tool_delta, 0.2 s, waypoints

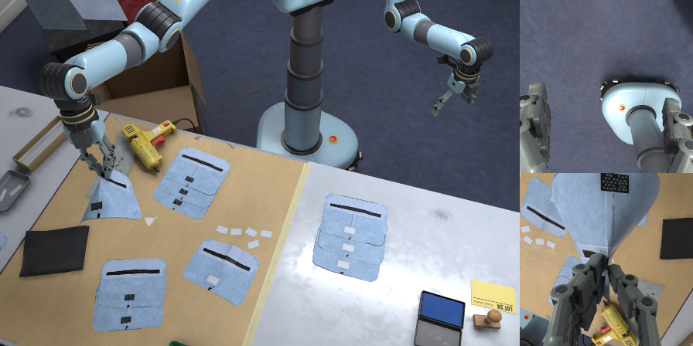R -387 812 556, 6 97 -24, -99 4 -11, 3. L 558 1089 956, 0 100 0, -90 0 -44, 104. Camera 1931, -4 83 55, 100 5 0

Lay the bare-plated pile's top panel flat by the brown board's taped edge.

R477473515495496503503 L500500499
